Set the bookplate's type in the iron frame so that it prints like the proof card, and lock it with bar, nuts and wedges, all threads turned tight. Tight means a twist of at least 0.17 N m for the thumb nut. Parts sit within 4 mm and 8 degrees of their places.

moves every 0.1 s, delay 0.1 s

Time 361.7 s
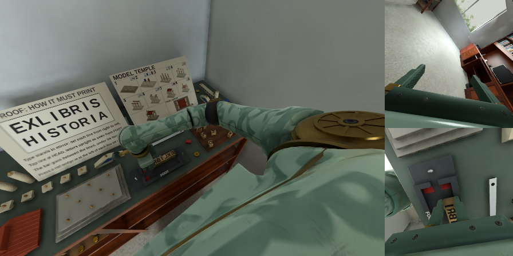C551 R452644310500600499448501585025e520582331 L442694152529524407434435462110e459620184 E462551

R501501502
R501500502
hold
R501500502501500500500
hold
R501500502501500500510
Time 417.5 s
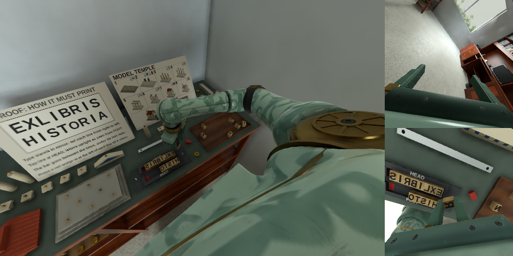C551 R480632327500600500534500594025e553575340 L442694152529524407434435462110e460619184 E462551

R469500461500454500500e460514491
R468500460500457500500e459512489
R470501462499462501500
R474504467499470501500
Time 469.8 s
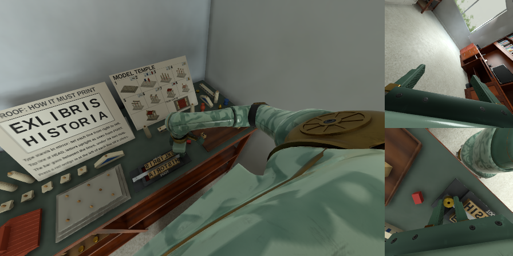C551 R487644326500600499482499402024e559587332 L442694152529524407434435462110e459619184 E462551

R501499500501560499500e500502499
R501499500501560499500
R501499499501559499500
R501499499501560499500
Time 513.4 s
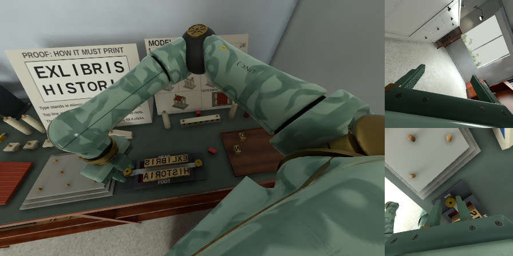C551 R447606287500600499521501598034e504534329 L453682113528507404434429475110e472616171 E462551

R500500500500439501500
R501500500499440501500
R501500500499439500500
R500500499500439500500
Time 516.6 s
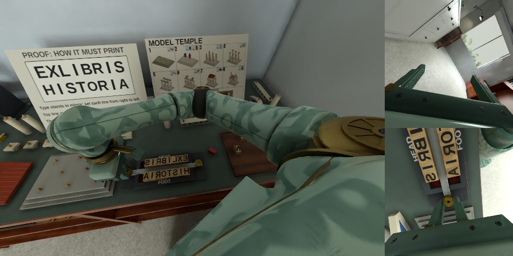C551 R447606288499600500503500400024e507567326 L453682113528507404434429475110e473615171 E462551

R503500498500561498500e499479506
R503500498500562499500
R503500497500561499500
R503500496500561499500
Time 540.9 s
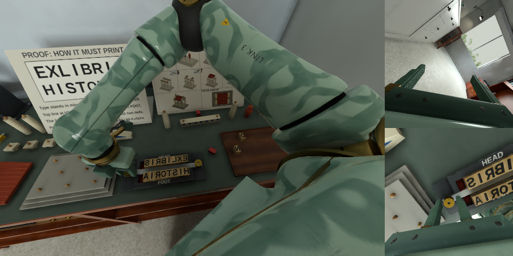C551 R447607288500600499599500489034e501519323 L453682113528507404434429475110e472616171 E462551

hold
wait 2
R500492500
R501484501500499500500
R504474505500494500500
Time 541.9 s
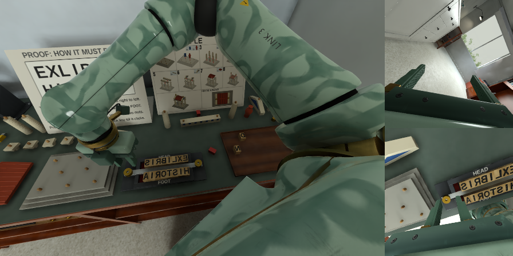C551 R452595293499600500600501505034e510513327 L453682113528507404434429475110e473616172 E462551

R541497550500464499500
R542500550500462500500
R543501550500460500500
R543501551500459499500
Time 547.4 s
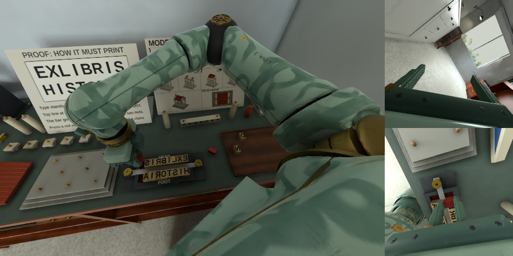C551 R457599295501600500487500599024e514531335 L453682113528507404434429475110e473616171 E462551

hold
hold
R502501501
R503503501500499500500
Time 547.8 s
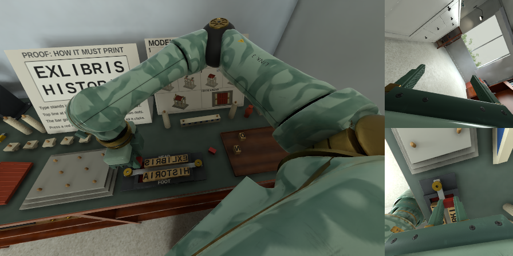C551 R456600295500600500487500599024e514532335 L453682113528507404434429475110e473616171 E462551

R502505501
R501507500
R500508499
R500508499
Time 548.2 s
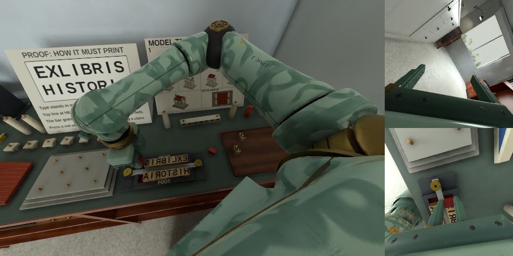C551 R457602295500600500486500599024e514534336 L453682113528507404434429475110e472616171 E462551

R500507500
R500506500
hold
R500501499
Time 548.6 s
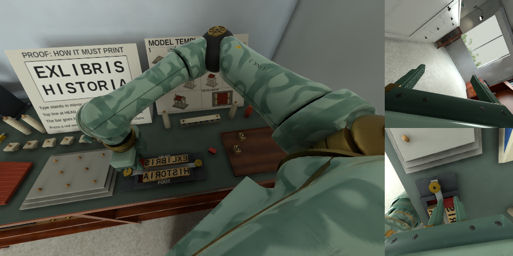C551 R457605295500600500486500599024e514536336 L453682113528507404434429475110e472616171 E462551

hold
hold
R501503500
R500506500
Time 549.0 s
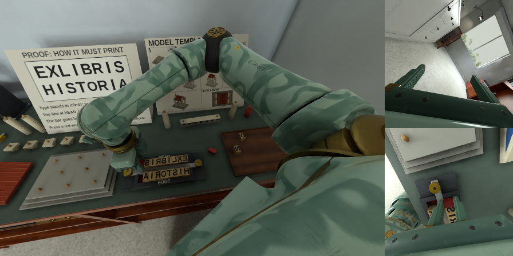C551 R457606295500600500486500599024e514536336 L453682113528507404434429475110e472616171 E462551

R500508500
R501507500
R501509500
R501512500500500500500
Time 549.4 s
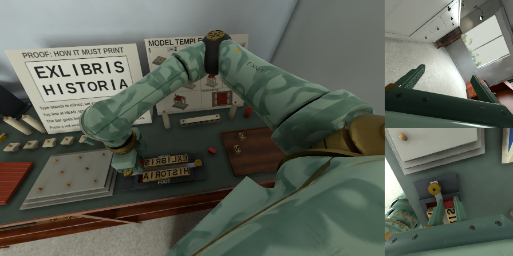C551 R456607295500600500486500599024e514537336 L453682113528507404434429475110e472616172 E462551

hold
hold
R501506500
R501501500
R501500500
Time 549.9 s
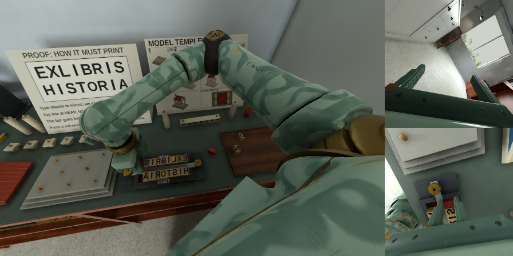C551 R456607295500600500486500599024e514537336 L453682113528507404434429475110e472616172 E462551

hold
hold
R501498500500500500509
R501497500
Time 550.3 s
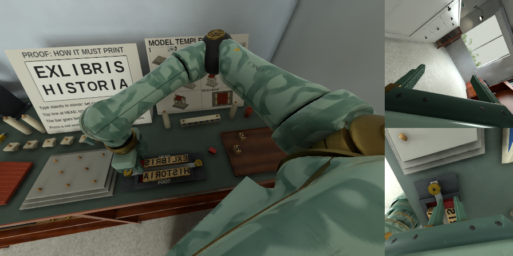C551 R457607295500600500486500599024e514537336 L453682113528507404434429475110e473616171 E462551

R501495500
R501494500500500500509
R500494500500500500509
hold
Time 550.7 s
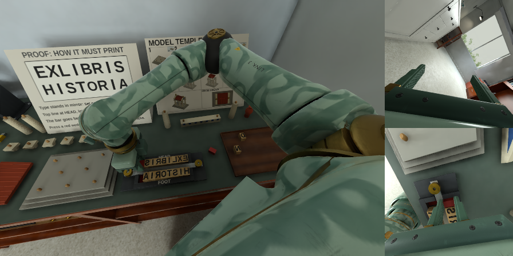C551 R457606295500600500486500599025e514537336 L453682113528507404434429475110e473616171 E462551

hold
R500498500
R500498500500500500510
R500498500500500500507
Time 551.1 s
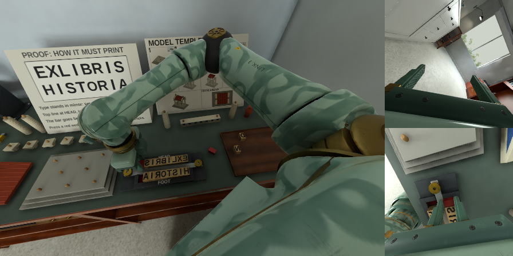C551 R457606295500600500486500599035e514536336 L453682113528507404434429475110e473616171 E462551

hold
hold
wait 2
R501495500
R501489500
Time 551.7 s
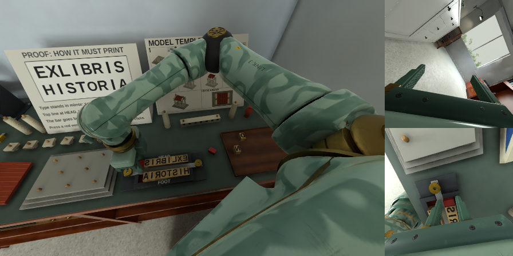C551 R457606295500600499486501599032e514536336 L453682113528507404434429475110e472616171 E462551

R500482500
R500479499
R500481499
R500486500
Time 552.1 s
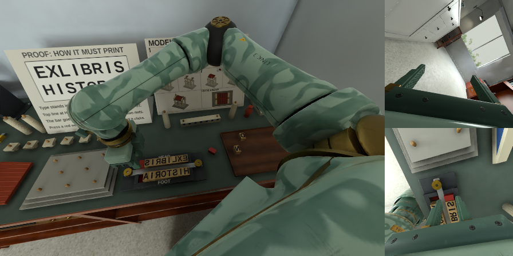C551 R457598295500600500486500599032e515532335 L453682113528507404434429475110e473616171 E462551

R500493500
hold
hold
hold
L500502500501500501500
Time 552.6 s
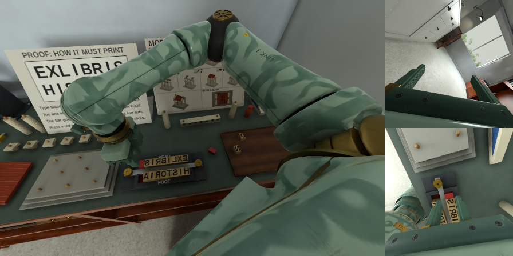C551 R457596295500600499486501599032e515529335 L453682113528507404434429475110e472616171 E462551

L501511502504499501500
L502527505509497503500
L504542509515493505500
L506550512518490507500
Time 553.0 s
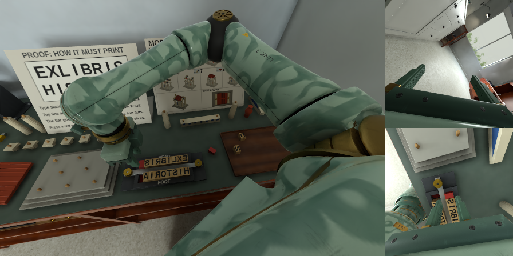C551 R457596295500600499486501599032e515529335 L453690114531516406437429467110e470616172 E462551

L506550514518488509500e464503502
L505543514516487509500e464501501
L503533512513487509500e470500501
L502522508509490507500e480500501
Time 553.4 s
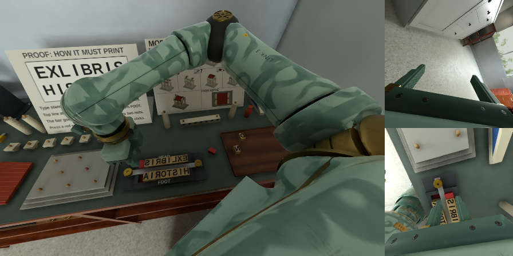C551 R457596295500600499486501599032e515529335 L456709120542541419453433442110e455618173 E462551

L501512504505494505500
hold
hold
hold
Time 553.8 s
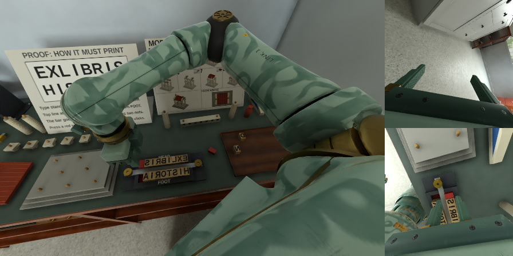C551 R457596295500600499486501599032e515529335 L456714121545548425462434435110e450618174 E462551

L500500500
hold
B499500498
B494502486
R501499500 B485506468
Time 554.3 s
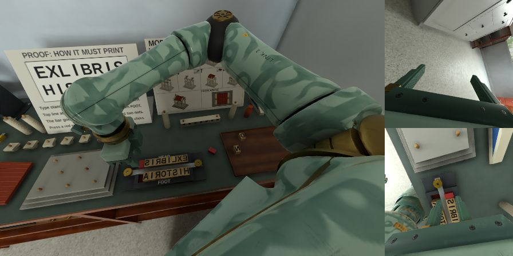C551 R457596295500600499486501599032e515529335 L456714121545548425462435435110e450618174 E462551

B478509453
B476509449
B480508456
B488505473
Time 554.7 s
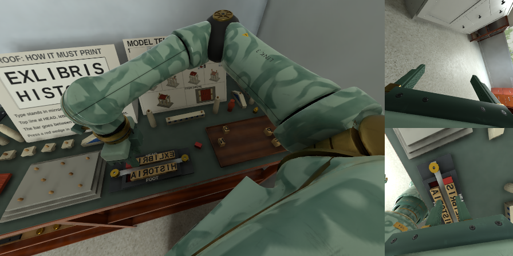C551 R457596295500600500486500599032e515529336 L456714122545549425462435435110e449618174 E462551

hold
hold
hold
hold
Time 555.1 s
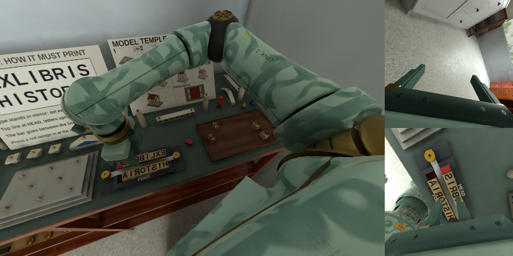C551 R457596295500600499486501599032e515529335 L456714121545548425462435435110e450618174 E462551

hold
hold
R507500504500497500500
R515500508500492500503
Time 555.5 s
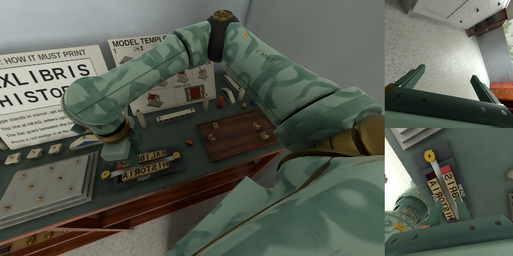C551 R457596295500600499486501599032e515529335 L456714121545548425462435435110e450618174 E462551

R524500513500485500500
R532502517500478500500
R540504522500470500500
R544506525500463500500
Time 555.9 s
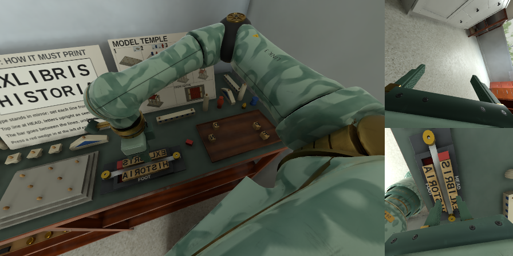C551 R466596300500600500467500594035e525531340 L456714121545548425462435435110e450618174 E462551

R546507526500460500500
R545508525500461500500
R541509522500467499500
R535508519500474499500
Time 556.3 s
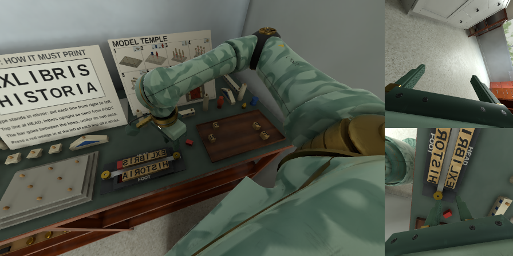C551 R484599310499600500423500563035e548539344 L456714121545548425462435435110e449618174 E462551

R526506514500483499500
R517504509500490500500
R509502505
R503501502
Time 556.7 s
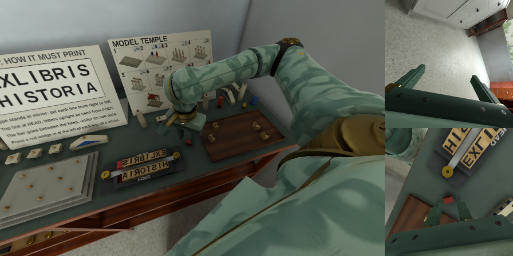C551 R495602317500600500408500540035e562543344 L456714121545548425462435435110e449618174 E462551

R500500500500500499500
hold
hold
R500505500500499500500
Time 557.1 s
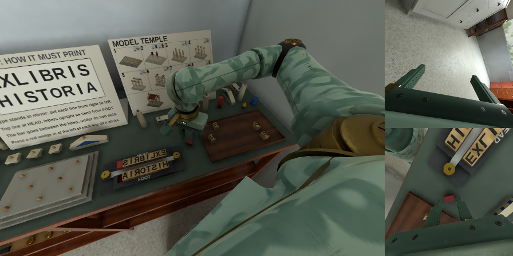C551 R496602317500600500408500539035e563544343 L456714121545548425462435435110e450618174 E462551

R500510499
R500512499500499500500
R501511499
R501510499
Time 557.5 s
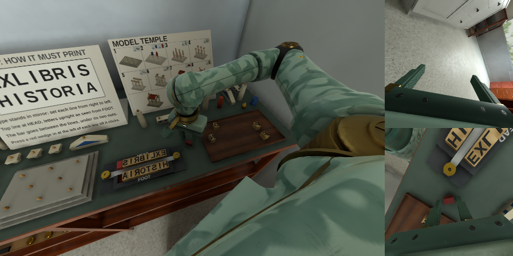C551 R496606317501600500407501538035e563546343 L456714121545548425462435435110e450618174 E462551

R500507500
R500504500
hold
hold
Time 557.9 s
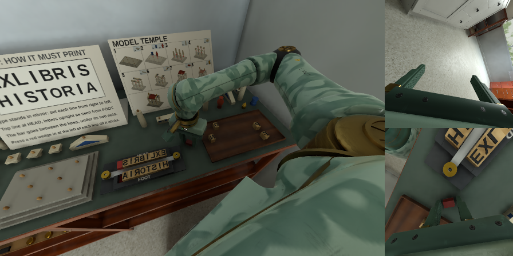C551 R496609317501600500407501538035e563548343 L456714121545548425462435435110e450618174 E462551

R500499500500500500465
hold
hold
hold
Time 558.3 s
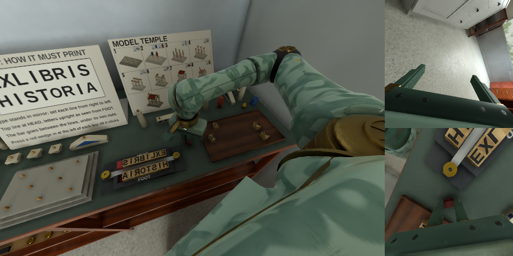C551 R496609317501600500407501538024e563548343 L456714121545548425462435435110e450618174 E462551

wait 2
R500492500
R500483500
R497473498500502500500
R491469494500505500500
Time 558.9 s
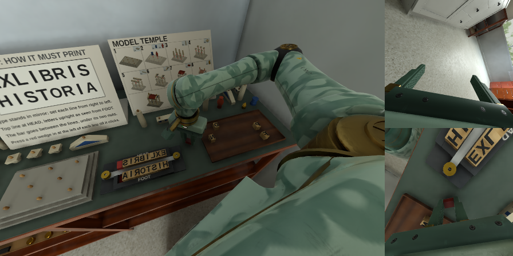C551 R496606317500600500407500538024e563546343 L456714121545548425462435435110e449618174 E462551

R475474484501511500500
R459483475500518500500
R448493469500523500500
R444498466500526500500
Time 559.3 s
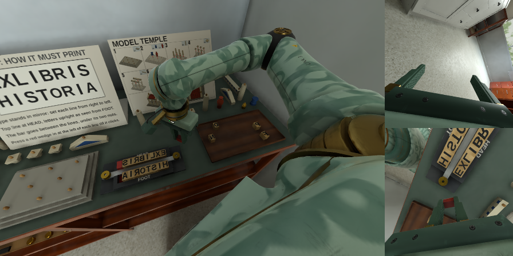C551 R486596311500600500414500551024e550537344 L456714121545548425462435435110e449618174 E462551

R443500464500529501500
R443499464500529501500e435491479
R444500465500528501500e439493474
R446501467500525501500e444494470
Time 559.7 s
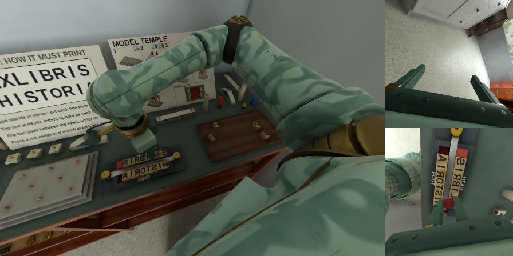C551 R463595297501600500441501580024e521532338 L456714121545548425462435435110e449618174 E462551

R453503471500520502500e455498472
R464506478500514502500
R478511487500509501500
R490513494
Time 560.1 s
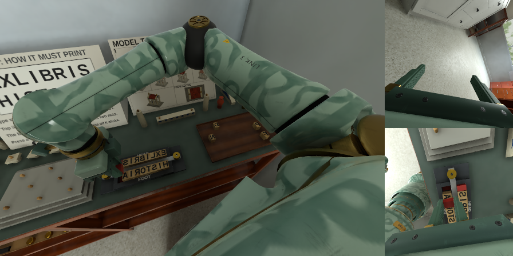C551 R444596285501600500466500594024e502530327 L456714121545548425462435435110e450618174 E462551

R497509498500502501500
hold
hold
hold
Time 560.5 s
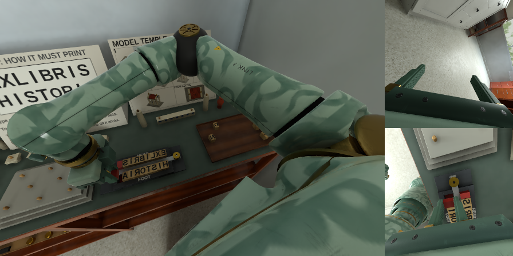C551 R441600284500600500471500596024e499532325 L456714121545548425462435435110e450618174 E462551

R502502501
R503504501
R502506500
R501507500
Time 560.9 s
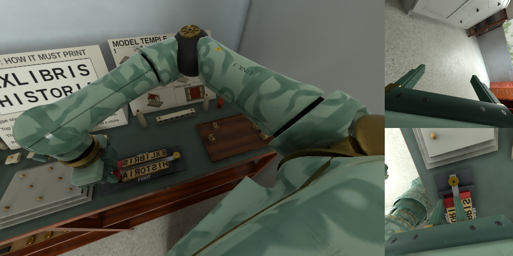C551 R442601284500600500471500596024e499533325 L456714121545548425462435435110e450618174 E462551

R500508500
R500508500
R500507499
R501506499
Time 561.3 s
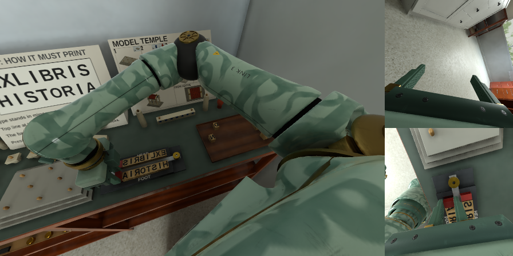C551 R442605284500600500471500596024e499535325 L456714121545548425462435435110e450618174 E462551

hold
hold
R500500500
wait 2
R500502500
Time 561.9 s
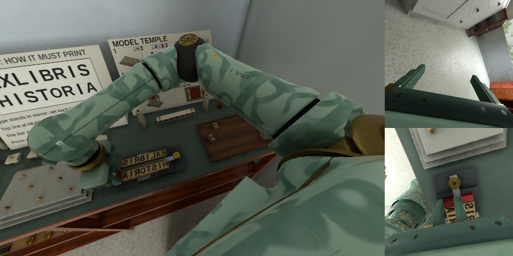C551 R442606284500600500471500596024e499536325 L456714121545548425462435435110e450618174 E462551

R500506500
R500508500
R501507500
R501510500
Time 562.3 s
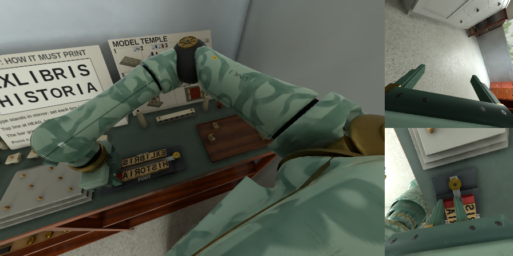C551 R442607284500600500471500596024e499538326 L456714121545549425462435435110e449618174 E462551

R501513500
hold
hold
R501506501
R501501501
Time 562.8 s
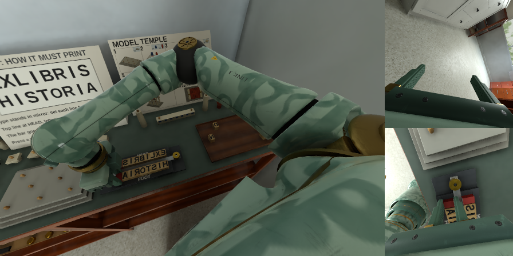C551 R441608284499600500471500596024e498538326 L456714122545549425462435435110e449618174 E462551

R501500501
hold
hold
R501499500501500499509
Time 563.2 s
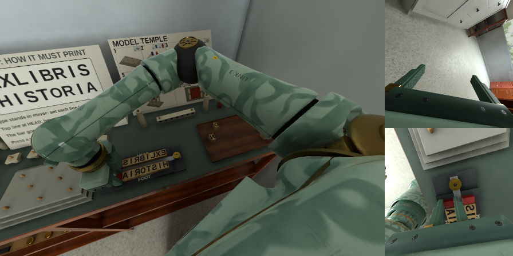C551 R442607284500600499471500596024e499538326 L456714121545548425462435435110e450618174 E462551

R501497500
R501496500
R501494500500500500509
hold
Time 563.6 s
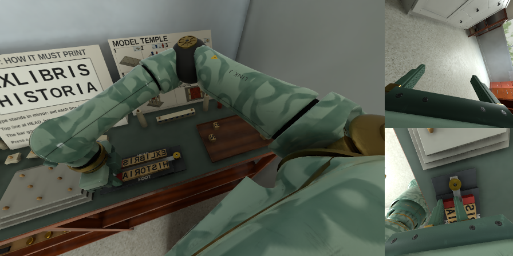C551 R442607284500600500471500596025e499537325 L456714121545548425462435435110e450618174 E462551

R501496500500500500509
hold
hold
R500498500500500500510
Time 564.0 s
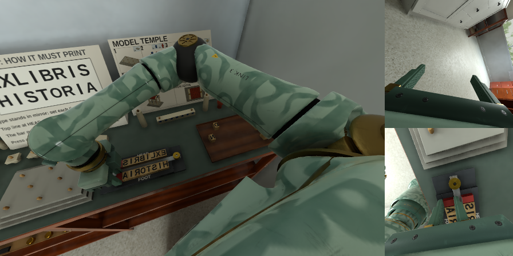C551 R442606284500600500471500596025e499537325 L456714121545548425462435435110e450618174 E462551

R500498500500500500507
hold
hold
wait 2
R501492500
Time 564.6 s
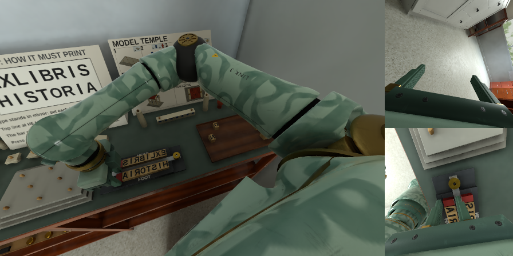C551 R442606284500600500471500596032e499536325 L456714121545548425462435435110e450618174 E462551

R501481500500500500528
R503467501
R508458502
R521452506
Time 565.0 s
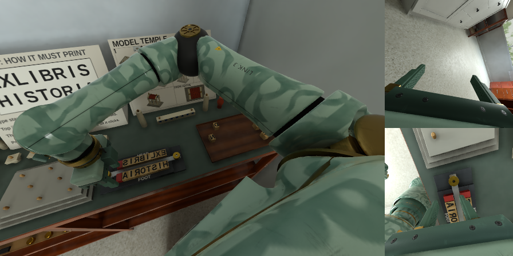C551 R442599284500600500471500596060e500531325 L456714121545548425462435435110e450618174 E462551

R534451509
R542462511
R542476511
R534489509
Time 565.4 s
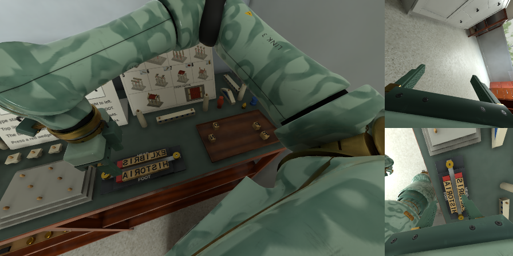C551 R454580287499600500471500596060e512517330 L456714121545548425462435435110e449618174 E462551

R523495507
R512499503
hold
hold
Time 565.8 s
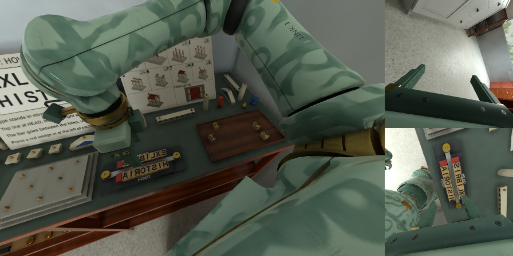C551 R465577290500600500471500596060e521515334 L456714121545548425462435435110e449618174 E462551

hold
hold
hold
hold
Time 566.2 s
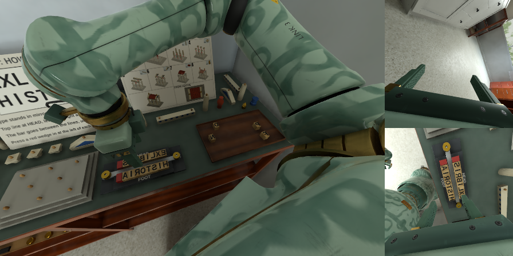C551 R465577290500600500471500596060e521515334 L456714121545548425462435435110e450618174 E462551

hold
hold
hold
hold
